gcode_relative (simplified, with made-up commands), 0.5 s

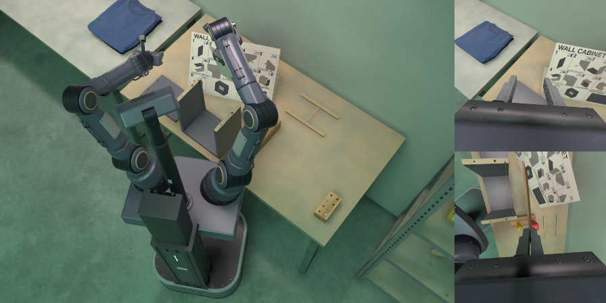R 429 -132 535, 22 -8 -97, 84 -48 24, 2. L 536 222 376, 76 2 -65, 3 -100 0, 50. Base. Camera -627 -365 1924, 44 12 -89, 18 -98 -4

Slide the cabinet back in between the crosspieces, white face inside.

T1 G91 G1 X-0.3 Y0.5 Z0.2 A0.0 B0.0 C0.0 S0.3
T2 G91 G1 X-0.3 Y0.5 Z0.1
M100 (base) 21.9 74.3 -0.1
